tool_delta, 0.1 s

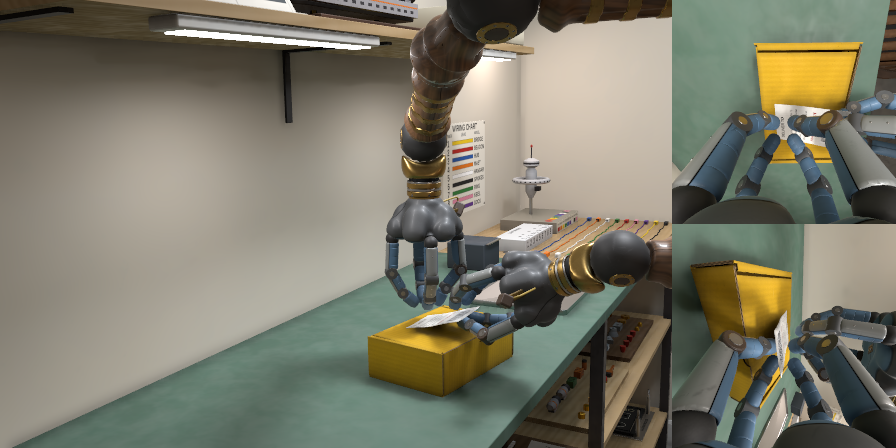R 212 358 1194, -68 43 60, 24 -64 73, 26, tips 0 -24 176, 22 0 179, 0 22 179, -17 -5 176. L 148 349 1250, 0 100 0, 100 0 5, 22, tips 0 21 179, 21 -1 179, 0 -21 179, -21 0 178. Base. Camera 472, -1 17 99, 100 3 0

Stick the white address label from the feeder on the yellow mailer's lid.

R495495501505495500487t500506499i491500495m500491495r507505498 L496505511500500500500t500499499i500500500m500500500r499500500 B500500500
